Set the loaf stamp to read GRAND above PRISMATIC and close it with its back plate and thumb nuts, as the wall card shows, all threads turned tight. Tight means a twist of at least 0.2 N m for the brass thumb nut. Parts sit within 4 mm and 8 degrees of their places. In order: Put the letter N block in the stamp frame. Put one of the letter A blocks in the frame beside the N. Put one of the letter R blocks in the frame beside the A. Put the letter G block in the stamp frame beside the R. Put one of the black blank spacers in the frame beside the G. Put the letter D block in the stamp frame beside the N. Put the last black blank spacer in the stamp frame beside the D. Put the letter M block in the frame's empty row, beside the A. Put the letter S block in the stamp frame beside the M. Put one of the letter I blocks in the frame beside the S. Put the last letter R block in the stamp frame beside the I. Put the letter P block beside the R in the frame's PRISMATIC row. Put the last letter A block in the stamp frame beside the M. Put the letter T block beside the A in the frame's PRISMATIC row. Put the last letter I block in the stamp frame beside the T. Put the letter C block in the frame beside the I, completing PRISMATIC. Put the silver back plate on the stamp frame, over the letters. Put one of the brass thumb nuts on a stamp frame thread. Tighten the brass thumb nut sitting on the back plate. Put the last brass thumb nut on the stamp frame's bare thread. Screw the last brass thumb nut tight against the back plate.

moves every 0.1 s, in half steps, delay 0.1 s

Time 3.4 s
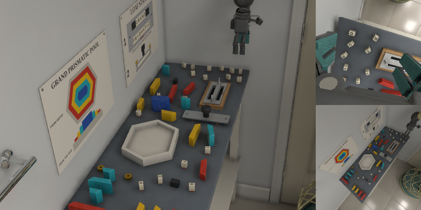C532 R580698676500600499468500405112e669564645

hold
R500494500
R500480500e500482500
R500464500e500464500
R499452498e502456499
R499450498e506458498
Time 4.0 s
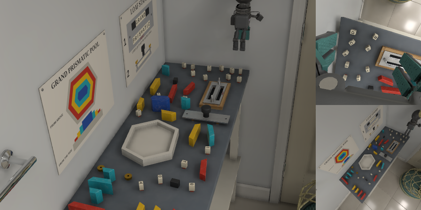C532 R580692676500600499468500405112e670560645

R500456500e502460499
R502462499e498460501
R500466500e496460501
R499476498e492466502
hold
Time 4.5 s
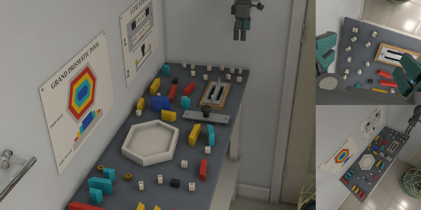C532 R580681676500600500468500405112e670549645

R500500500
hold
hold
hold
B500500501
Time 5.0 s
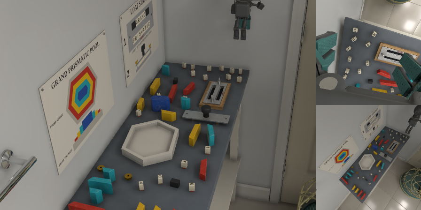C532 R580680676500600499468500405112e669547645

B501500506
B502500513
B502500521
R497500497 B503500528
B504500534
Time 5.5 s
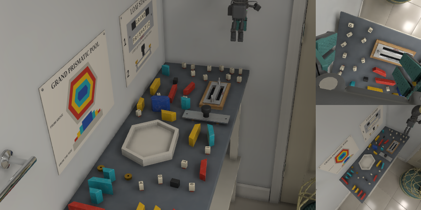C532 R575681671500600499473499404112e666547644

B504500541
B505500548
B506500554
B506500559
R498500498 B507500564
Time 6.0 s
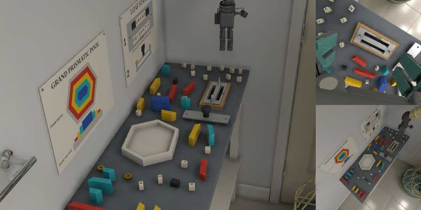C532 R557680647500600499490499400112e653547638

B508501568
B508501573
R500500498 B508501576
B509501578
R502498498 B509501580
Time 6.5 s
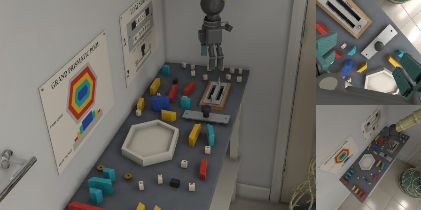C532 R539681607500600500517500402112e634547624

B509501582
B509501583
B509501583
B509501583
B509501582
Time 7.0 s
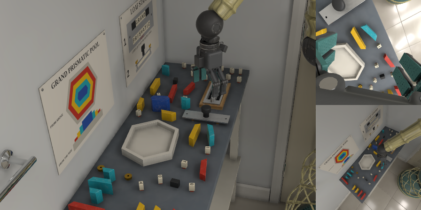C532 R533680556501600500547500412112e618547602

B509501580
B509501578
B508501575
B508501571
B507501567
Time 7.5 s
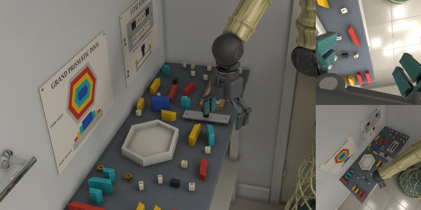C532 R541681508501600500571500430112e609547577

B507501562
B506501557
B505501551
B505501546
B505500539
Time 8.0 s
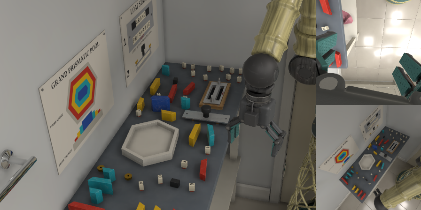C532 R557680475500600500585500447112e608547556

R498500501 B503500532
B502500526
B502500519
B501500511
R498500501 B501500504
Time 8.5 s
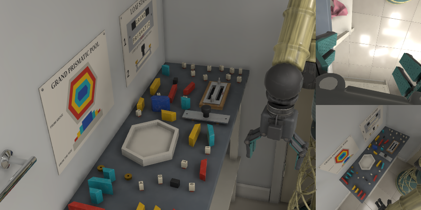C532 R566680462500600500590500456112e608547546

B506500500
B514500496
B522500491
B531500487
B540500484
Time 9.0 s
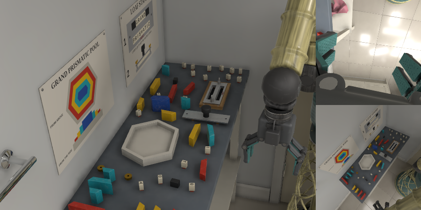C532 R562680456500600500589500455112e606547541

B547499482
B554499480
B560499480
B564499479
B567498478
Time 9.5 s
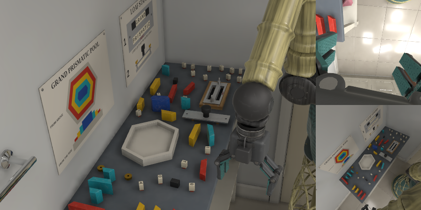C532 R541680439500600500586500449112e592547523

B568498477
R499500503 B569498479
B568498479
B566499480
B563499481
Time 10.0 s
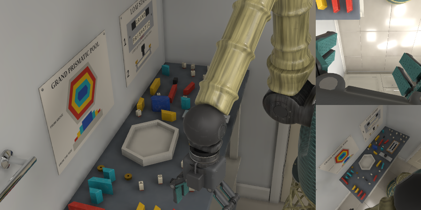C532 R512681419501600500581500442112e571547498

B558499480
R502498499 B552499483
R503498500 B545499486
B537499489
B529499492
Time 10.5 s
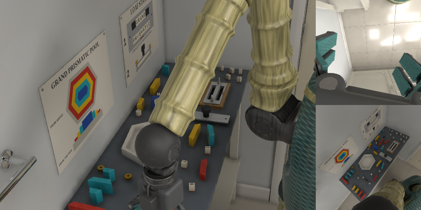C532 R490681405501600500577500437112e552547479

B520500495
B511500498
B503500498
B500500494
B499500488
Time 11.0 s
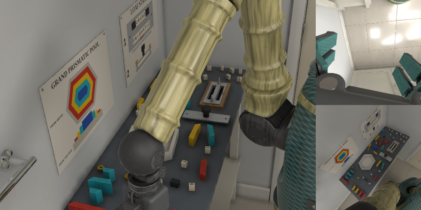C532 R484680402501600500576500435112e546547473

B499500481
B499500474
R500498503 B499500468
B499500462
B499500456
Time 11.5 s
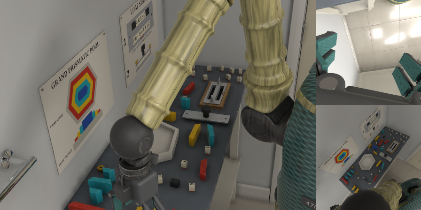C532 R478680416500600500570500429112e546547480

B499500450
R500500500 B499500445
B499500440
B499500436
R502500501 B499500432
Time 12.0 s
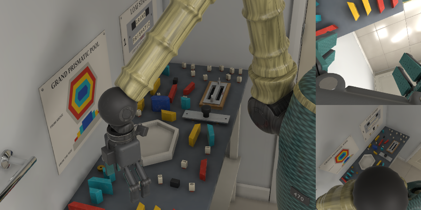C532 R468680447501600500554500416112e548547495

B499500428
B499500425
B499500422
B499500419
B499500418
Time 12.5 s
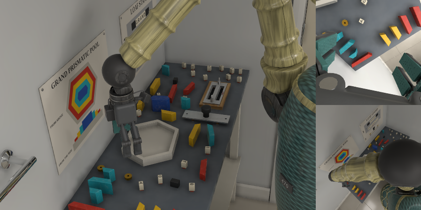C532 R467681492500600500528499404112e556547515

B498500417
R500498500 B498500416
R502498500 B499500415
B499500416
B499500417
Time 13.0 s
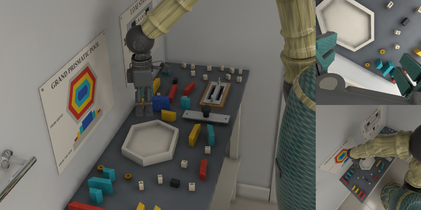C532 R480680541500600499496499400112e572547534

B498500419
B498500420
B499500423
B499500426
B499500429
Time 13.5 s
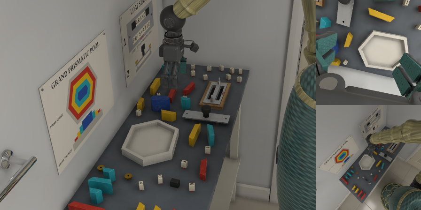C532 R506680581500600499467499406112e593547547

B499500432
B499500437
B499500442
R497500499 B499500447
B499500452
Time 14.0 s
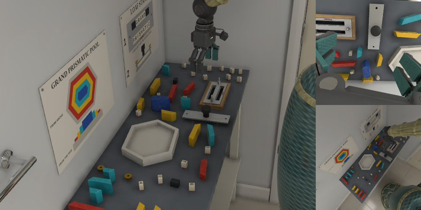C532 R535680606500600499445499417112e611547552

R499500498 B499500458
B499500464
B500500470
B500500476
R497500500 B500500483
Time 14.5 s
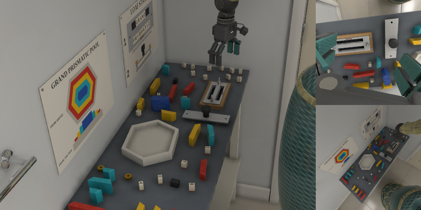C532 R554680617500600499434499425112e623547553

R496500498 B500500489
hold
R499500498
hold
hold
R499500498
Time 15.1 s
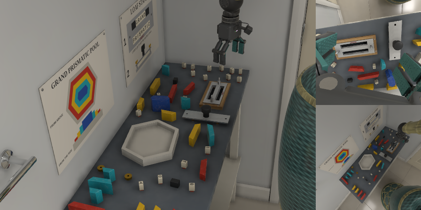C532 R557681619500600499432500427112e625547553

R493502495
R484504488499498498500e493502504
R473508475499498496500e488504508
R463510466498496494500e482506510
R452514454498496494500e474508512
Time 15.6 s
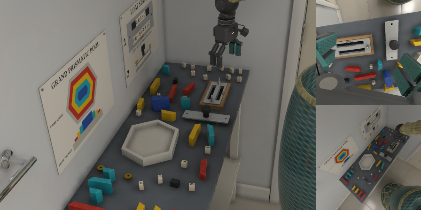C532 R553682615502600499432500426112e624547554

R446518444496494493500e471510515
R440518433496494493500e468512518
R433520423498494491500e466514522
R430520413498492491500e462516523
R429520403496492493500e460520524
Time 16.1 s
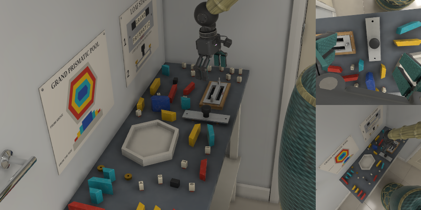C532 R537687597510599497437504422112e615550557

R430518392496492493500e459520525
R432516382496492493500e456522525
R435512376498492494500e456524525
R440508370496494495500e457526527
R446502367497494497500e458528528
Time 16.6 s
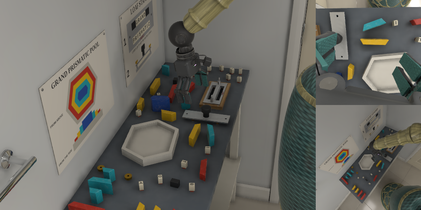C532 R518691565518598497443508418112e602556562

R453496369496494498500e458528528
R458490369496494501500e461528526
R466484373496496501500e464528526
R473478380496496501500e466528525
R478474389494498502500e467526523
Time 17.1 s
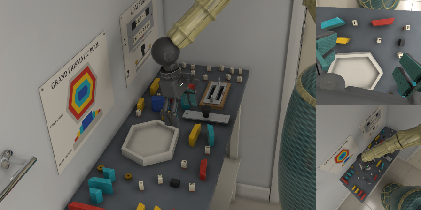C532 R507688530519598496448507415112e590563567

R483472398495498504500e471526522
R489472409495498504500e475524519
R491472420495500504500e476522518
R495472433495502504500e480518517
R497476447494500502500e485514513
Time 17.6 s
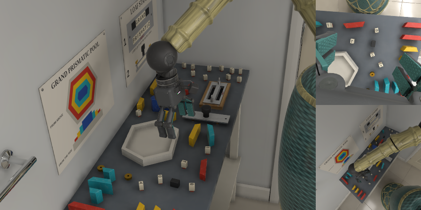C532 R503680505516598494449503414112e582569570

R497482460494500502500e488512510
R499488474e491510508
R499492487e497506505
Re498502504
hold
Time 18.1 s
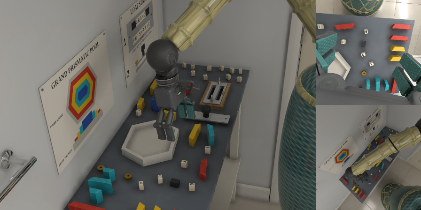C532 R503676497515598491448500414112e580572572

hold
hold
R502500506
R504500520
R509500553
R514498586e537506558
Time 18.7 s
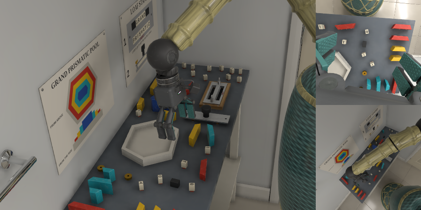C532 R503677499515598491448500414112e581571574

R518498612e547510576
R518500625e554510580
R519498629e558512576
R521498630e561514574
R522498632e562516571
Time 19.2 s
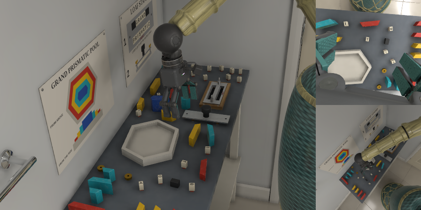C532 R508677529515598490448499414112e594574594

R522498632e560518567
R521500630e559522562
R521500630e558524558
R519498632e556524552
R519498632e555524548
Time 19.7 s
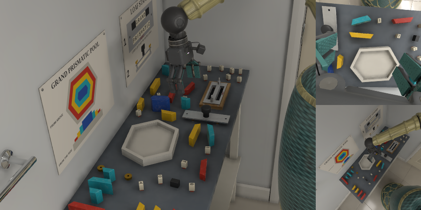C532 R513677565515598490448499414112e611580613

R518498630e552526545
R518498627e547528542
R516498616e540524534
R514498599e531520526
R510498563
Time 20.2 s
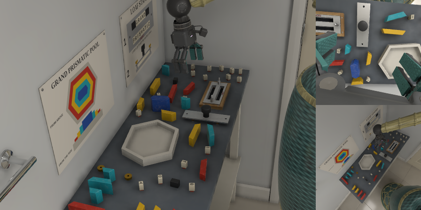C532 R519677600514598490448499414112e625588625

R503498531
R499498508
hold
hold
hold
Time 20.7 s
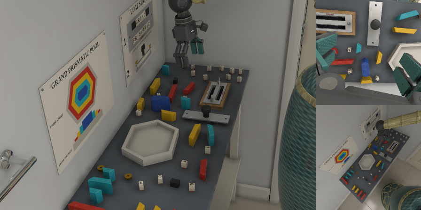C532 R520677609515598491448500414112e628590628

hold
hold
R499498498
R497498497
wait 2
R501500502
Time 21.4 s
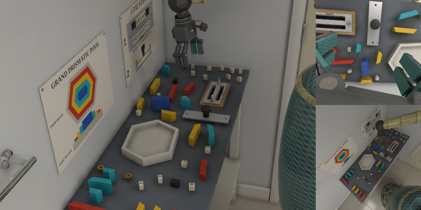C532 R520676609515599491448500414112e627589627

hold
R505500509
R511500522
R529500554e535514520
R546498587e556524528
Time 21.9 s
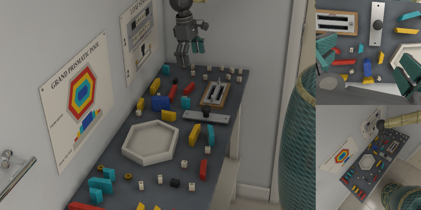C532 R522676613515599491449500414112e629590628

R559500610e566528530
R562500621e567530529
R564498622e563530527
R565498624e561530524
R568500627e555530521
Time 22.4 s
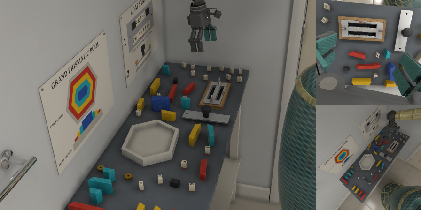C532 R538676644514599491448499414112e646598636

R566500625e548530519
R560500615e540528516
R551498599502500499500e529522512
R534498566e517514507
R516498534
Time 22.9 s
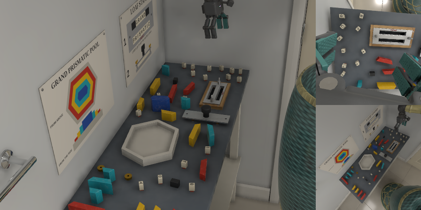C532 R554677675514599490448499415112e659606641

R505498512
R500498500
hold
hold
R488500505500508500460
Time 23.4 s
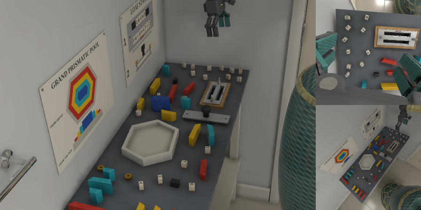C532 R556677677515599491448500414112e660607641

R472500514500518500460
R437506531501542502460
R409516550503568503460e403506505
R393538563504586502460e387522508
R393558569504594502500e385534507
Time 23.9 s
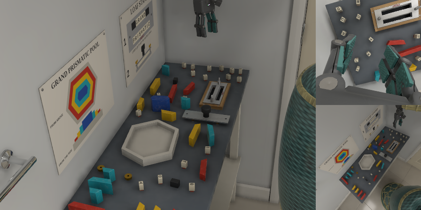C532 R540679686509599487419500441055e646606642

R403572568505598503500e396538505
R419576562507600502500e413540504
R434576555507600502500
R445578550507600502500
R464578544506598500500e458526497
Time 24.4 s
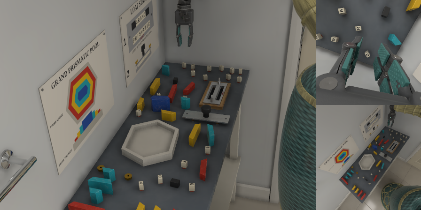C532 R518699703497599487404501529034e618617643

R483576539507594499500e473522502
R494568529506576500500
R499558520503552500500
R502542509503528500500
R503522503503512500500
